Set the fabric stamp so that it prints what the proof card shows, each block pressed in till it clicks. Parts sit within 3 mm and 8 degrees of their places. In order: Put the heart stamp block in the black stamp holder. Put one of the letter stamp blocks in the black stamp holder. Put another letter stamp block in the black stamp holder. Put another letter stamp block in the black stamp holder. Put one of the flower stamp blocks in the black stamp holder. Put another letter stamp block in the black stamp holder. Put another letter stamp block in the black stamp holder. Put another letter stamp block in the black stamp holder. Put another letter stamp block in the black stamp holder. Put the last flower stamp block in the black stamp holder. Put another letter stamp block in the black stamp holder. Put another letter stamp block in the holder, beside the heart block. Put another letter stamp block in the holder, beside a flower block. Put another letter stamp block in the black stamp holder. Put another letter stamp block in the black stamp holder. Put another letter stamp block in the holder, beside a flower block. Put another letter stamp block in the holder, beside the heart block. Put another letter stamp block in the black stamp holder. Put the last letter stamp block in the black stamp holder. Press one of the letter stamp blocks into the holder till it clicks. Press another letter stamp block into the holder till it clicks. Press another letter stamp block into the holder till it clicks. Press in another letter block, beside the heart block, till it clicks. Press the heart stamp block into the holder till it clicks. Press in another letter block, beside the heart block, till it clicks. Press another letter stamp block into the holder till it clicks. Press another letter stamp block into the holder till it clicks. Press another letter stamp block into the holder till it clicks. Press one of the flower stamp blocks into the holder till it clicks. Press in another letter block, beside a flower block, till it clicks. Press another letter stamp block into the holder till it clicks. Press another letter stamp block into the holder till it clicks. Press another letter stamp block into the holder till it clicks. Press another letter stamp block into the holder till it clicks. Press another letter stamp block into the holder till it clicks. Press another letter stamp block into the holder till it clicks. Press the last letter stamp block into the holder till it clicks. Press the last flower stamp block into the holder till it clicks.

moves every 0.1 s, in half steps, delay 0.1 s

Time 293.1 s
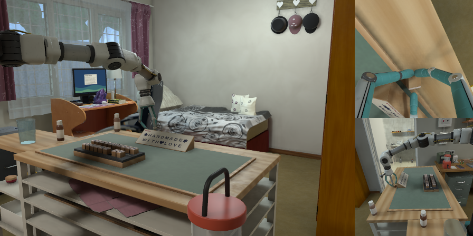C510 R467589648516598488598483490026t500493700i506504700m461522700e430486574

R495514489
R495506489
hold
hold
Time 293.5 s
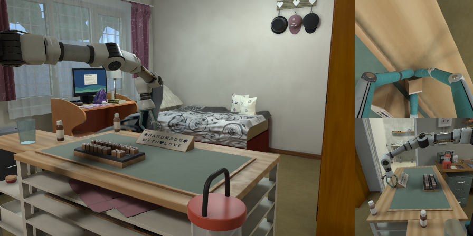C510 R468593647515598488598483490026t500493700i506504700m461522700e429487575

hold
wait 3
R493492487
R492490486
R492490486
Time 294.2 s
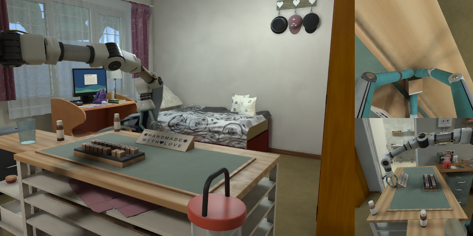C510 R468593647516598488598483490026t500493700i506504700m461522700e429487575

hold
hold
hold
hold
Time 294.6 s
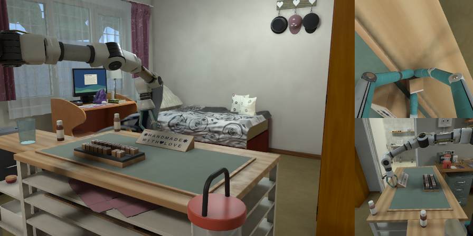C510 R467592646515598488598483490026t500493700i506504700m461522700e430486574

Rm505498500
Rm502499501
Rm502499501
Rm502499501
Rm502499501
Rm502499501
Rm502499501
Rm503498501
Rm503498500
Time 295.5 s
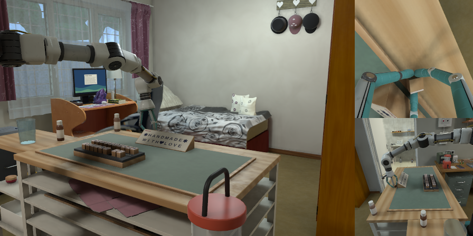C510 R468592646515598488598483490022t500493700i506504700m466520702e430486574

Rm504497500
Rm505497500
Ri498499500
Ri498499499
Rt500501500i497499499m504498499
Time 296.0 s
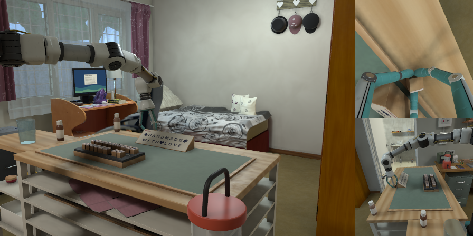C510 R468592646515598488598483490021t500493700i506503700m468518702e430486574

Ri496499498
Rt500502499
hold
R494496492t500500499i500501500
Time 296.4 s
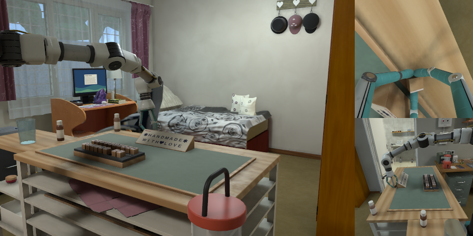C510 R468592646515598488598483490020t500493700i506503699m468518702e430486574

hold
Ri499501500
Rt500502501i497500501
Ri497501500
hold
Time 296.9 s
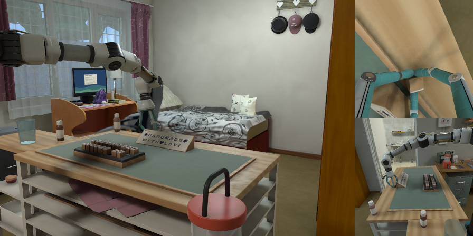C510 R468592646515598488598483490020t500493700i506503700m468518702e430486574

hold
R494480492
R495462493
R494432495
R490406493500502500500
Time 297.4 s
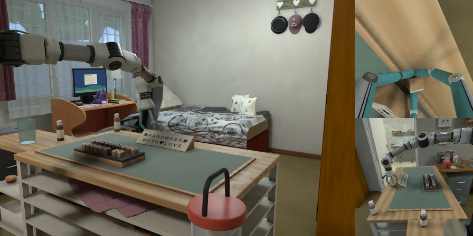C510 R467591646515598488598483490020t500494700i506504700m468518702e431486573

R471386491500508497500
R450376489503518493500
R419386487505528487500e523486464
R391402485507534483500
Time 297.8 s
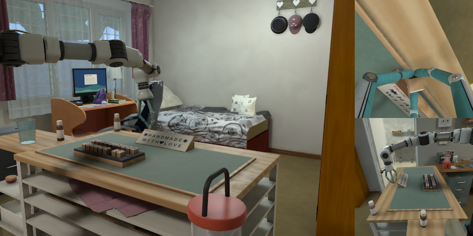C510 R464576646516598488598483486020t500494700i506504700m468518702e435483567

R366428485509538481500
R355452486510540480500
R356474485510536483500
R366488485508532487500
